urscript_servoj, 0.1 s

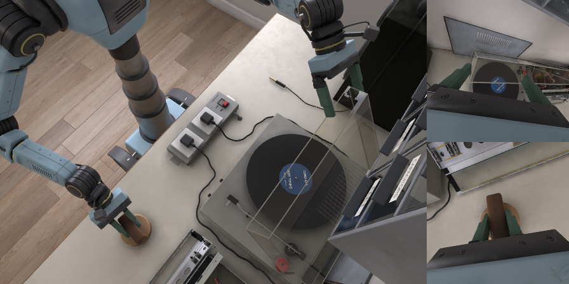R joints -23 41 1 110 -163 42 31, 392 -417 54, 71 -8 -70, -13 -99 -1, 33. L joints 66 19 -41 78 -139 73 31, 682 120 385, 70 -29 -65, -19 -96 21, 110. Torso joints 352. Camera 678 -345 974, -27 30 -91, 79 62 -2
servoj([-0.3933, 0.7126, 0.0090, 1.9284, -2.8521, 0.7262, 0.5415]) # right
rq_move(178) # right
servoj([1.1552, 0.3295, -0.7195, 1.3533, -2.4207, 1.2704, 0.5424]) # left
rq_move(0) # left
set_torso([0.352])

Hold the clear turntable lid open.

servoj([-0.3873, 0.7024, 0.0110, 1.9118, -2.8458, 0.7175, 0.5229]) # right
rq_move(111) # right
servoj([1.1516, 0.3157, -0.7144, 1.3432, -2.3944, 1.2474, 0.5263]) # left
set_torso([0.351])
